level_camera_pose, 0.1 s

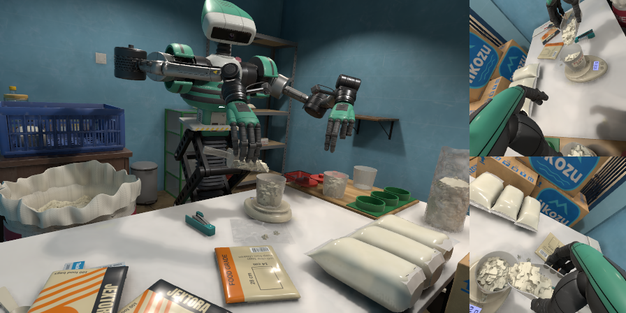R 43 153 708, 3 100 1, 34 0 -94, 51, tips 17 12 125, 21 78 126, 4 77 126, -12 76 122, -27 75 109. L 321 141 881, 0 100 1, 41 -1 91, 96, tips 15 12 123, 24 -106 124, 6 -106 126, -10 -40 66, -21 -39 60. Base. Camera 1083, 1 22 97, 100 -7 0
R511538427503600501534500406051t500500500i500500500m500500500r500500500l500500500 L580535470500600501541499591096t500500500i500500500m500500500r500500500l500500500 B500500500

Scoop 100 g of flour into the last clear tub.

R517540429501600500534500406036t503557477i499468491m500482494r500493499l500497500 Lt500500499m500499500
